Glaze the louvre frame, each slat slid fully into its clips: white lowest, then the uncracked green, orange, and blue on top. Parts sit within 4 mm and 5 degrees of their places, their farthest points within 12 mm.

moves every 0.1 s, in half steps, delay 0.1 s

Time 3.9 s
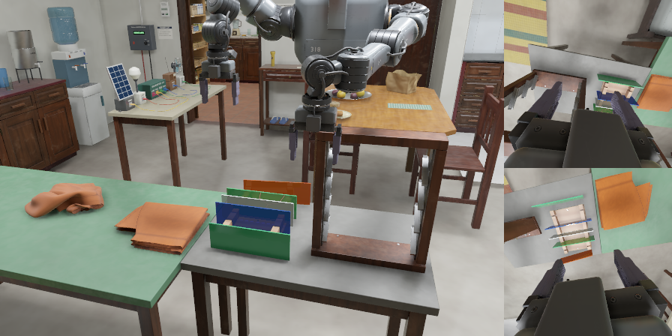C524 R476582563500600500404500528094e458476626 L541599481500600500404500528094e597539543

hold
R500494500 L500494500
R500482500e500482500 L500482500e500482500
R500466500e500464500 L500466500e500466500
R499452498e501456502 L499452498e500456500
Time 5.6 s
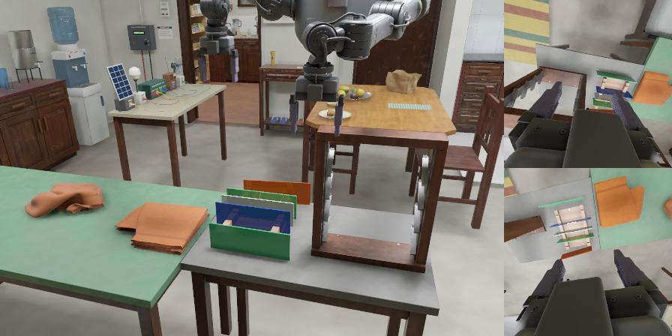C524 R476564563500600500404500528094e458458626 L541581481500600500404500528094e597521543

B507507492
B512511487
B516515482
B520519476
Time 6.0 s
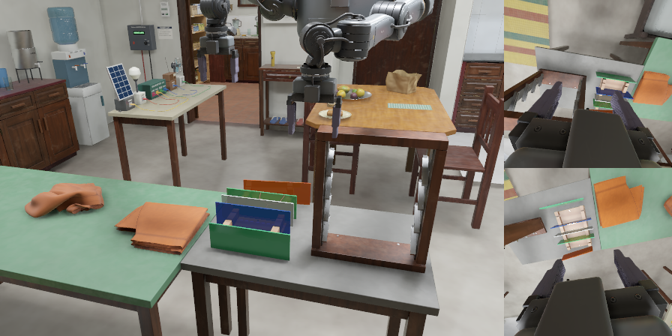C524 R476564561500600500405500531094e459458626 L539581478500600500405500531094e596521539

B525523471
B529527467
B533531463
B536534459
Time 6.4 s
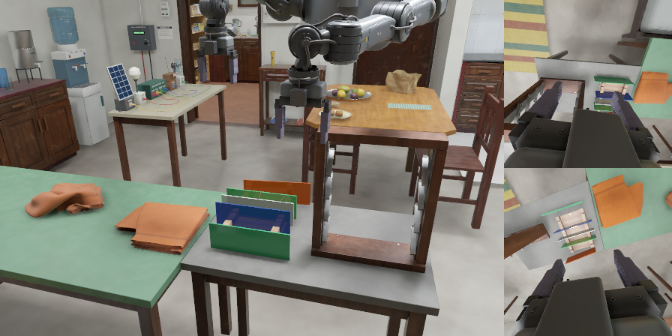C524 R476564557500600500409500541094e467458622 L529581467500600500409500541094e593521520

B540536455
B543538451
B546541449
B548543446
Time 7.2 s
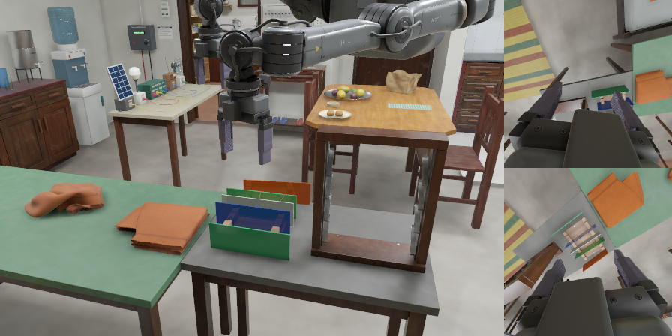C524 R473564544500600500425500566094e482458611 L497581442500600500425500566094e575521478

B554547440
B554548440
B553547441
B552546441
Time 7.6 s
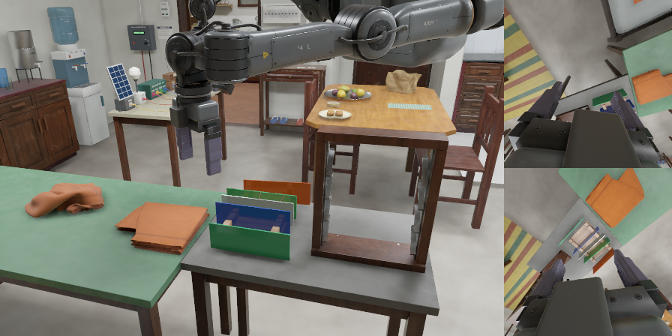C524 R469564537500600500439500579094e491458601 L474581432500600500439500579094e558521453

B551545443
B549544445
B547542448
B544539450
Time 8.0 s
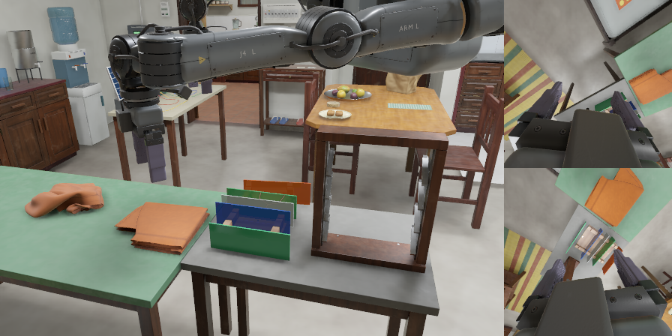C524 R465564530500600500453500588094e497458590 L451581427500600500453500588094e537521432

B541537453
B538534457
B534532461
B530529465
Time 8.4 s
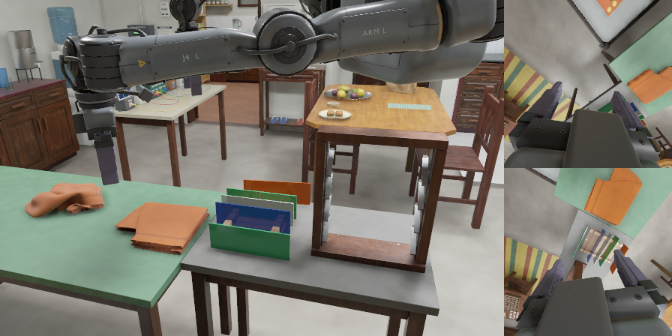C524 R460564527500600500466500594094e500458580 L432581426500600500466500594094e517521419

B526525470
B522520475
B518517479
B514513484
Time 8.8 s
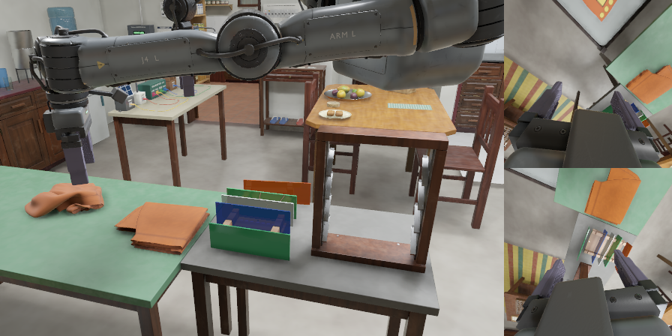C524 R457564524500600500475500597094e502458574 L420581427500600500475500597094e503521411

B509509490
B504504495
hold
hold
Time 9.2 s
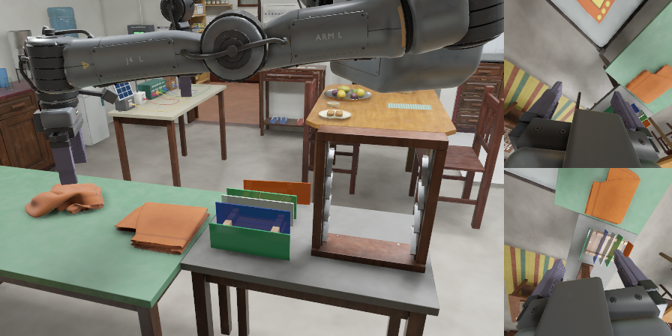C524 R456564524500600500477500597094e503458571 L416581427500600500477500597094e498521409

hold
hold
R502502519500502500460e505514522
R504504540500504500460e514528543
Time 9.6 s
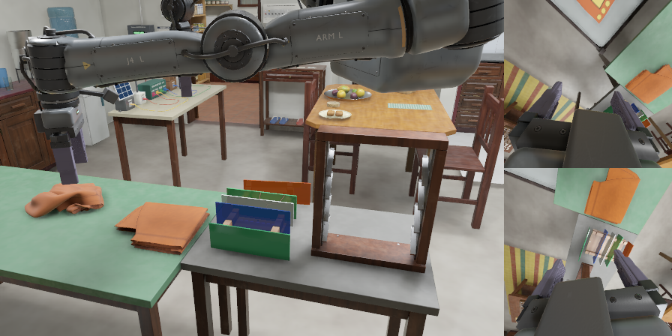C524 R456564524500600500477500597094e503458571 L416581427500600500477500597094e498521409

R507506566500506500460e527532556
R509508585500506500500
R511512597500508500500
R513516602500510500460
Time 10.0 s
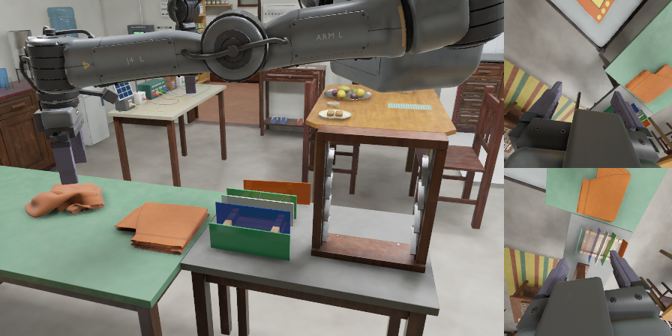C524 R458566540500600499482501598072e508464583 L416581427500600500477500597094e498521409

R516518603500510500466e550528547
R517522602503510500500e551524541
R519526600503510500500e548532541
R523532597502512499500e547538539
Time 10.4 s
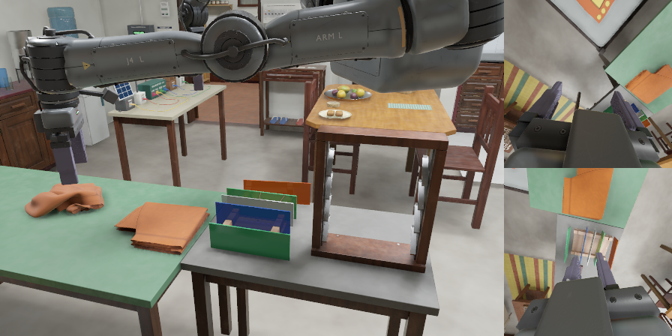C524 R461570563500600499490501599031e520471595 L416581427500600500477500597094e498521409

R527540591500512500500e546534532
R530548589501512502500e543524525
R535558579503514500500e534514517
R541568567502514499500e524512511
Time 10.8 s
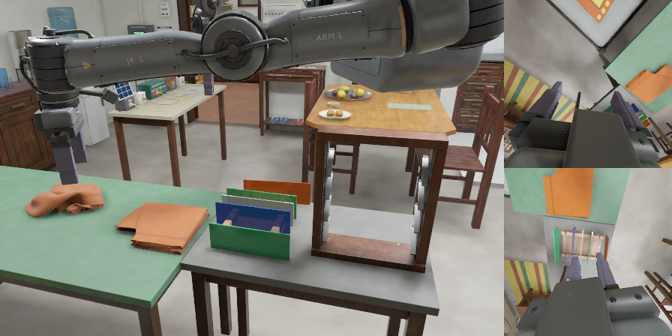C524 R466580583500600499499501600031e530479602 L416581427500600500477500597094e498521409

R546578548500514500500e516512507
R548586528501514502500
R549590507501514502500
R548590487500512500500
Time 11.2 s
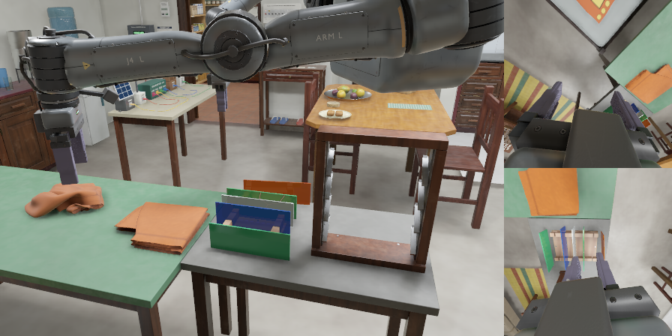C524 R476598592500600500510500600031e534482605 L416581427500600500477500597094e498521409

R544588472500510500500
R543586461500510500500
R542582453500508500500
R543582448500508500500
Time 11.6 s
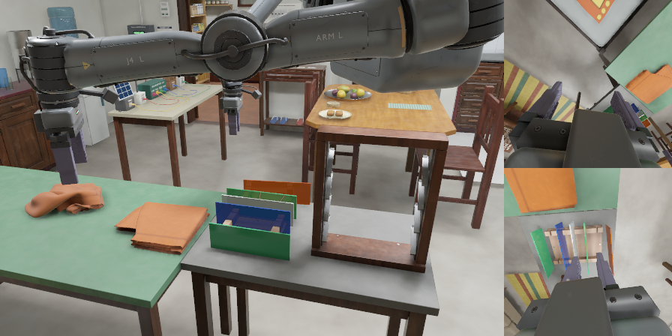C524 R486617585500600500518500598031e532491607 L416581427500600500477500597094e498521409

R540580445500508500500
R540580448500506500500
R537580450500506500500
R535580454500506500500
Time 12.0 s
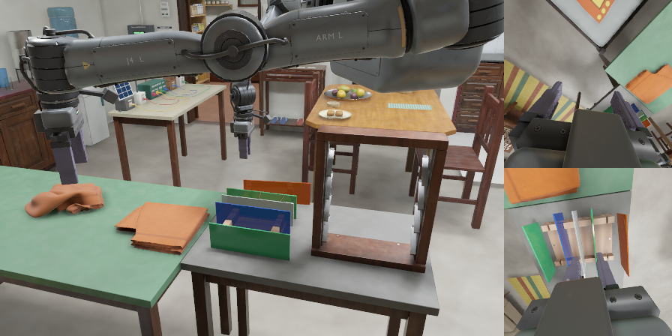C524 R496636574500600500523500597031e530507608 L416581427500600500477500597094e498521409

R530578458500506500500
R528578462500506500500
R522576470
R515570478501502502500
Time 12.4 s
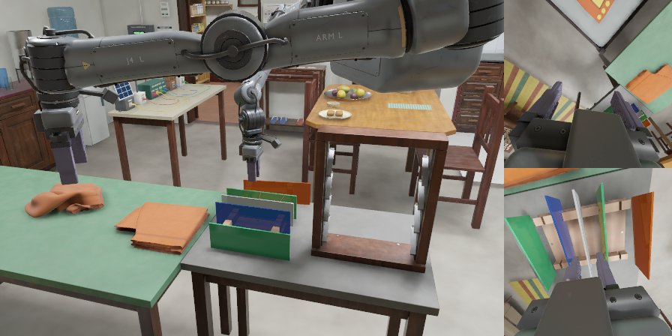C524 R502653565500600499527500596031e531525607 L416581427500600500477500597094e498521409

R510556490
R505540496
R498520501
hold
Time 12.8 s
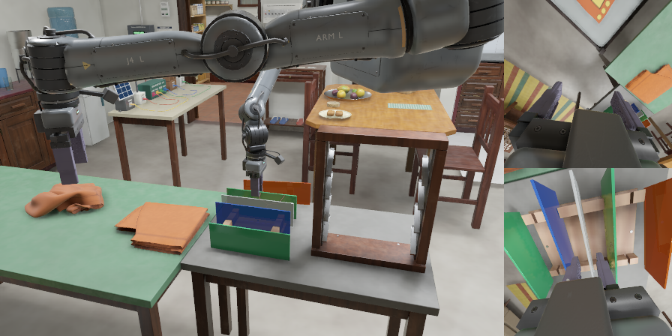C524 R504664563500600500528500596031e532537604 L416581427500600500477500597094e498521409

hold
hold
hold
R500514500
R500528500
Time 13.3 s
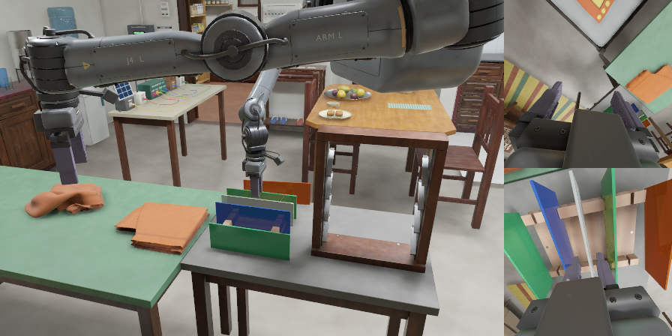C524 R504665563500600500528500596031e532537604 L416581427500600500477500597094e498521409

R502536499
R499538498
R500534500
R500528500
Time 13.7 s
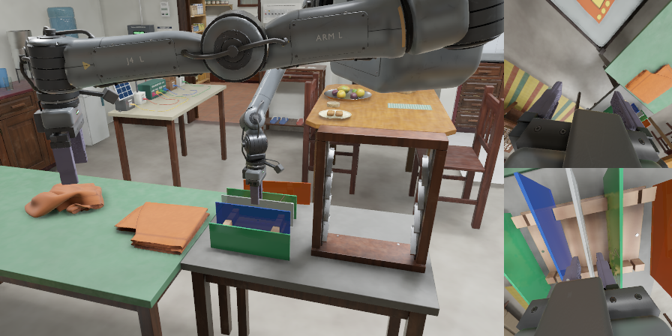C524 R504673563500600500528500596031e533543601 L416581427500600500477500597094e498521409

hold
R498504501
hold
R500500500500500500469
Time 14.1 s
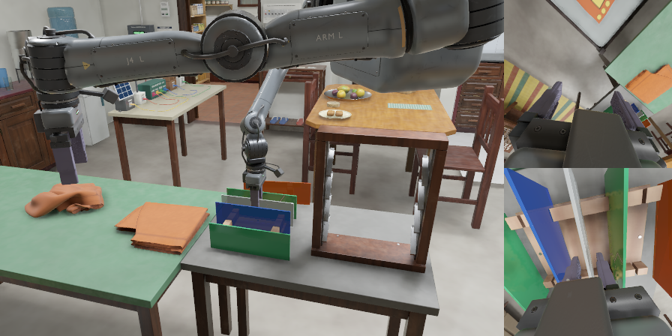C524 R504676563500600500528500596031e533546600 L416581427500600500477500597094e498521409

hold
hold
hold
hold
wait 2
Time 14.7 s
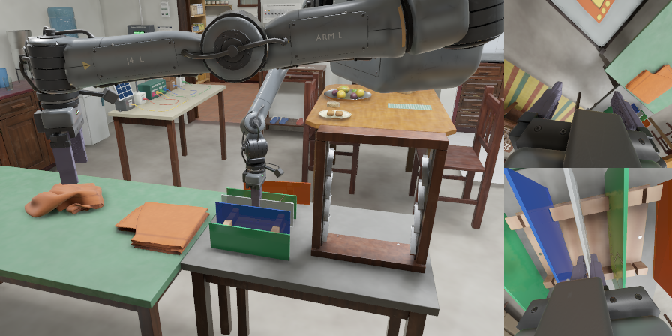C524 R504676563500600500528500596004e533546600 L416581427500600500477500597094e498521409

hold
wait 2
R500482500
R500460500
R498438501
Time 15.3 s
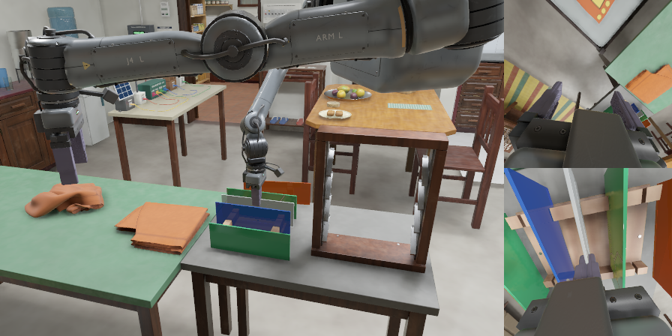C524 R504674562500600500528500596004e533545601 L416581427500600500477500597094e498521409

R500426500
R512422498496500501500
R527428499491500502500
R553442496485500504500
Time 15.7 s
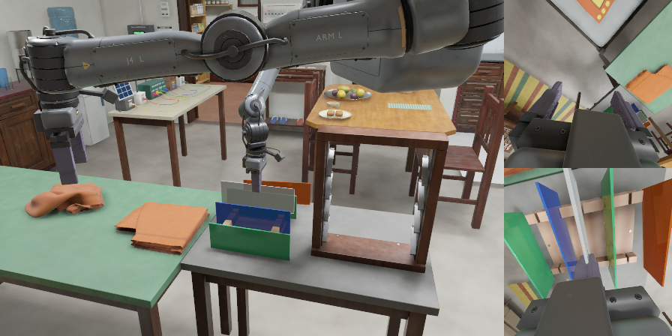C524 R505659562499600499528501596004e532532605 L416581427500600500477500597094e498521409

R573458492478500505500
R589472490474500506500
R597480489471500508500
R601486488471500508500
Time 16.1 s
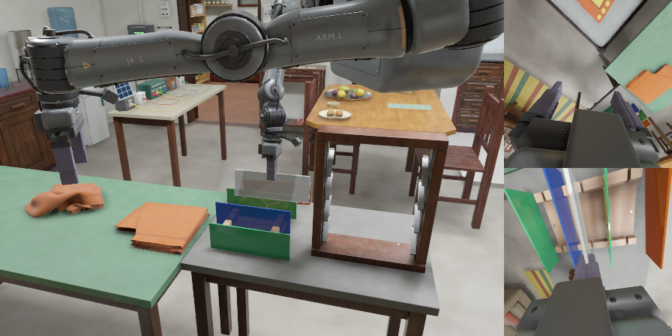C524 R520649561496599484528517595004e532514609 L416581427500600500477500597094e498521409

R603490492472500510500
R603492492472500510500
R605494490471500508500
R604494486471500508500
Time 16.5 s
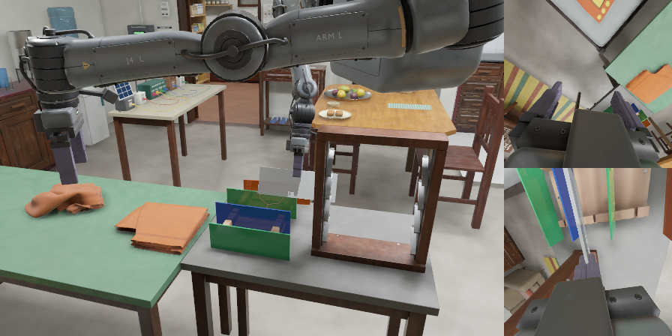C524 R542647559489592463526539589004e534513609 L416581427500600500477500597094e498521409

R604494486473500508500
R606496485475500507500
R604500483475500507500
R603502479477500506500
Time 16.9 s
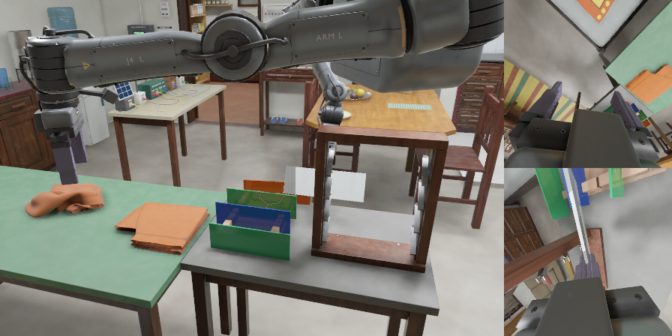C524 R565646556484581444523558578004e543523610 L416581427500600500477500597094e498521409

R602504477479500506500
R597508474481500505500
R590514469484500503500
R570524459487500503500
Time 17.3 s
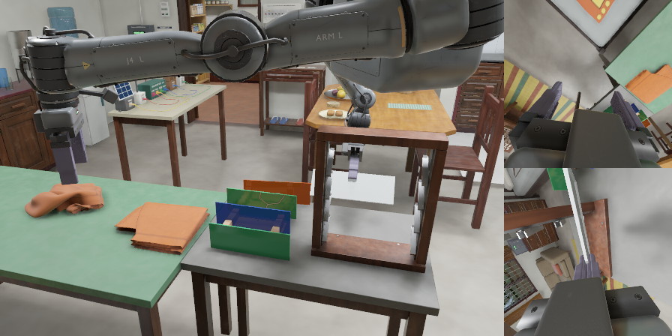C524 R587647551480570432520571567004e558536607 L416581427500600500477500597094e498521409

R551530454490500503500
R524528460494500502500
R504522473
R496512488
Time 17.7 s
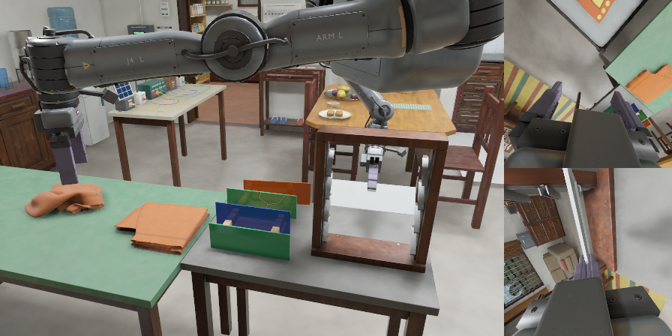C524 R599653542479564427518576562004e569546602 L416581427500600500477500597094e498521409

hold
hold
hold
R497508490498500501500e499514493
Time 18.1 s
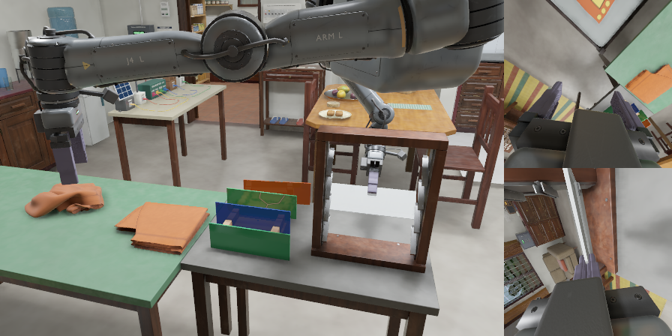C524 R599655541479565427518576562004e570547601 L416581427500600500477500597094e498521409

R495516481
R492516478
R495514484
R495514484
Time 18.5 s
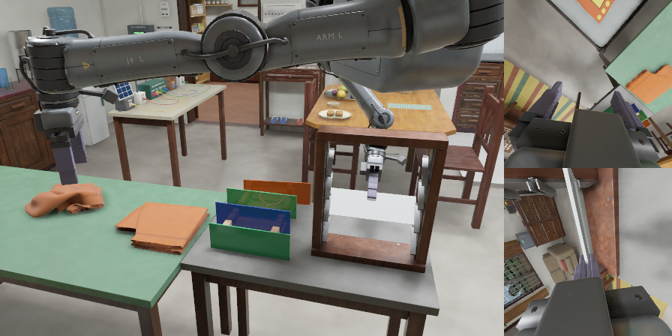C524 R598658537479564426518577562004e570550599 L416581427500600500477500597094e498521409

R494516479
R492520473
R489526468
R490530462497500500500
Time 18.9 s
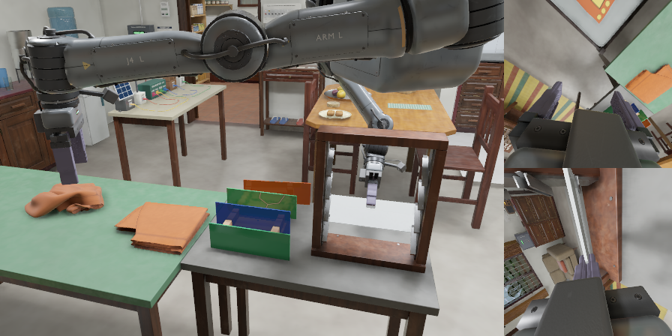C524 R596662532479564426518577562004e570554597 L416581427500600500477500597094e498521409

R488532463
R488530466
R491526469
R492520478
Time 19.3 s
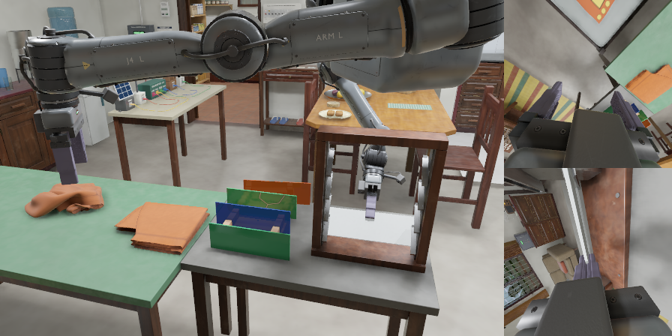C524 R594670524479564426518577561004e572559593 L416581427500600500477500597094e498521409

R495512484
R496510488
R497510487
R496512483
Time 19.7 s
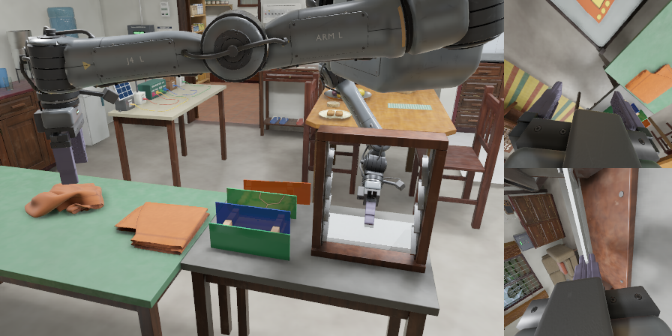C524 R593672521478564426518577561004e572562590 L416581428500600500477500597094e498521409

R494516479
hold
hold
hold
R497508487
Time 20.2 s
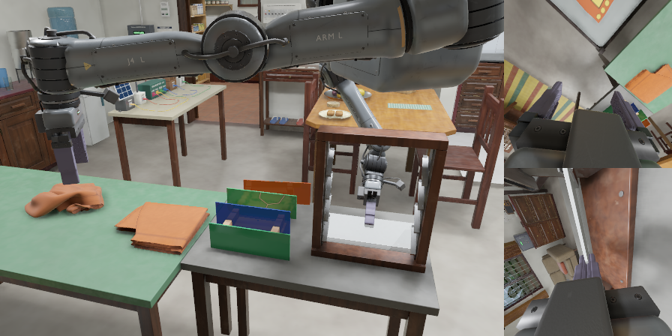C524 R593672521478564426518577561004e573563590 L416582428500600500477500597094e498521409

R498504494502500499520
R499502496
hold
hold
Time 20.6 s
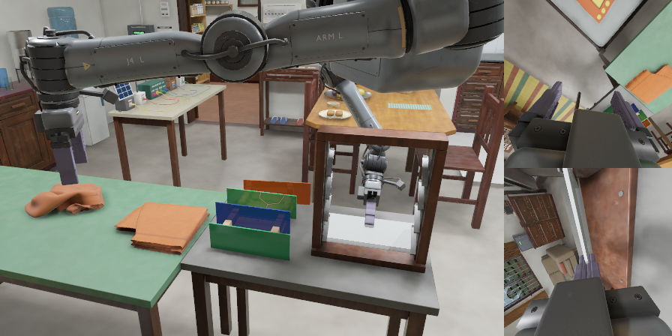C524 R593672521478564426518577562004e572562590 L416581427500600500477500597094e498521409

hold
R500500500
R502498506500500500508
R505488516
